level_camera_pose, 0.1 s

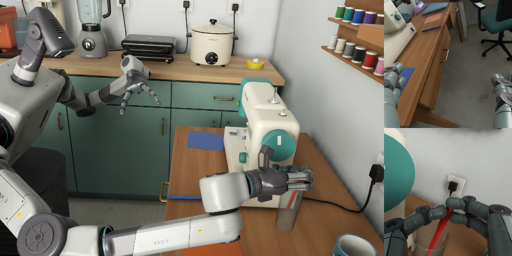R 291 412 634, 90 4 43, 43 -28 -86, 0, tips 0 -10 129, 12 5 131, -12 8 131. L -181 487 1169, 27 45 -85, -93 34 -12, 126, tips 0 75 145, 12 -74 147, -12 -74 147. Camera 596, 2 44 90, 100 -6 0
R573603408590504543543472414000t500500500i500500500m500500500 L455622542527545415407534488126t500500500i500500500m500500500

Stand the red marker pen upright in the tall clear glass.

R572607408590504543542472414000t500504497i500499500m500492495 L455622542527545415407534489126
